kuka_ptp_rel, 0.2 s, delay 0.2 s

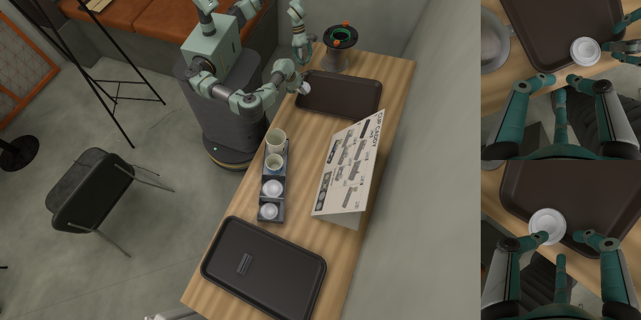R joints 101 23 -100 114 -118 69 -13, 471 32 61, 23 37 -90, 3 -93 -38, 45, tips 0 -31 147, 26 15 147, -26 15 146. L joints 115 58 -111 132 -112 69 -20, 438 186 97, 32 -32 -89, 16 -91 38, 20, tips 0 18 147, 15 -9 147, -15 -8 146. Torso joints 234. Base. Camera 728 -871 1130, -31 35 -89, 90 42 -15

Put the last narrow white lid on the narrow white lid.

R: PTP_REL {A1 1.72, A2 -6.16, A3 -2.61, A4 3.49, A5 -10.27, A6 8.69, A7 11.43}
R: GRIP(45.5)
L: PTP_REL {A1 0.20, A2 0.59, A3 0.19, A4 0.75, A5 -0.73, A6 0.08, A7 0.48}
